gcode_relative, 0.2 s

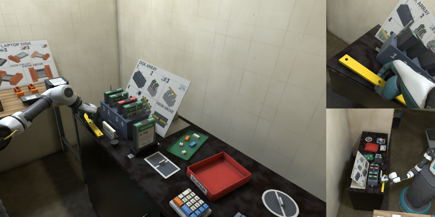R 569 -254 18, 0 0 -100, 84 -55 0, 20, tips 15 30 123, 24 65 125, 7 65 125, -10 43 56, -22 41 51. Base. Camera -205 -880 638, 84 26 -48, 32 -94 6

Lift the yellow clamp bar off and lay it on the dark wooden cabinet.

G91 G1 X-0.8 Y0.3 Z-2.8 A0.0 B0.0 C0.0 S4.8
